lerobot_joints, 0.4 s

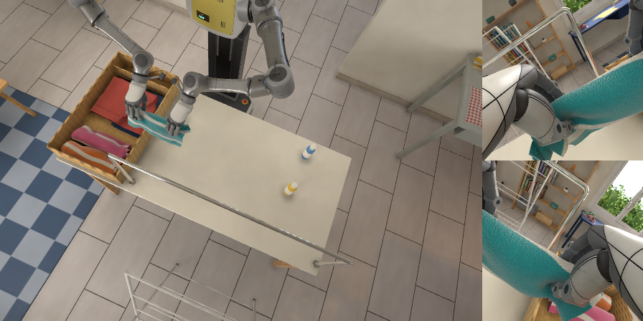R joints 89 53 -100 119 28 -64 111, 685 -83 1062, 24 10 -97, 97 0 24, 18, tips 16 34 134, 25 69 135, 6 69 135, -11 66 132. L joints 86 52 -96 119 28 -67 109, 684 73 1061, 24 -10 -96, -97 0 -24, 16, tips 16 -37 133, 25 -69 135, 6 -70 135, -11 -66 132. Torso joints 775. Base. Camera 1134 460 2218, -35 -5 -93, -39 92 10
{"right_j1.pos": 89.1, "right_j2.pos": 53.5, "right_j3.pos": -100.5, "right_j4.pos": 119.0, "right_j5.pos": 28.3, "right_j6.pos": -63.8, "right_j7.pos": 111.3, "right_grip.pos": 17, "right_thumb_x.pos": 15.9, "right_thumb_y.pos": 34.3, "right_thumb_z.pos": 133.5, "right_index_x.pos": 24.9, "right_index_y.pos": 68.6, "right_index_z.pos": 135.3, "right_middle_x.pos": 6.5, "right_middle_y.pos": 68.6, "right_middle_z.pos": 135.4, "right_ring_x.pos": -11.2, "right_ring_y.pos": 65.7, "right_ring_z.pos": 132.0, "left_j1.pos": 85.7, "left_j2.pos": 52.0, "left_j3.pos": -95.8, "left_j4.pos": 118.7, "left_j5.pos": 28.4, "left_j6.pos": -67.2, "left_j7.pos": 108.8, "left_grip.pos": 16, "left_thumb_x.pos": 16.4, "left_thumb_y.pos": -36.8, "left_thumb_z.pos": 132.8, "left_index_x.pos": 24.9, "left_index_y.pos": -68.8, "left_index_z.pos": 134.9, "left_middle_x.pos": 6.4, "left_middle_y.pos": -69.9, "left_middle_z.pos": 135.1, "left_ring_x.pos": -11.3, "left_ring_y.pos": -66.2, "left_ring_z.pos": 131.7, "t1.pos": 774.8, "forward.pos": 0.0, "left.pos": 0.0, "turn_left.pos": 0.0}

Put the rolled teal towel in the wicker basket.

{"right_j1.pos": 89.2, "right_j2.pos": 53.4, "right_j3.pos": -100.5, "right_j4.pos": 119.0, "right_j5.pos": 28.3, "right_j6.pos": -64.0, "right_j7.pos": 111.4, "right_grip.pos": 3, "right_thumb_x.pos": 16.9, "right_thumb_y.pos": 44.5, "right_thumb_z.pos": 130.9, "right_index_x.pos": 24.0, "right_index_y.pos": 62.5, "right_index_z.pos": 133.5, "right_middle_x.pos": 6.2, "right_middle_y.pos": 66.0, "right_middle_z.pos": 133.9, "right_ring_x.pos": -11.2, "right_ring_y.pos": 62.7, "right_ring_z.pos": 131.0, "left_j1.pos": 85.6, "left_j2.pos": 52.1, "left_j3.pos": -95.8, "left_j4.pos": 118.7, "left_j5.pos": 28.2, "left_j6.pos": -67.0, "left_j7.pos": 108.7, "left_grip.pos": 2, "left_thumb_x.pos": 16.2, "left_thumb_y.pos": -43.0, "left_thumb_z.pos": 131.0, "left_index_x.pos": 24.3, "left_index_y.pos": -63.3, "left_index_z.pos": 133.2, "left_middle_x.pos": 6.4, "left_middle_y.pos": -67.8, "left_middle_z.pos": 134.3, "left_ring_x.pos": -11.2, "left_ring_y.pos": -64.7, "left_ring_z.pos": 131.1, "t1.pos": 774.8, "forward.pos": 0.0, "left.pos": -119.6, "turn_left.pos": 0.0}
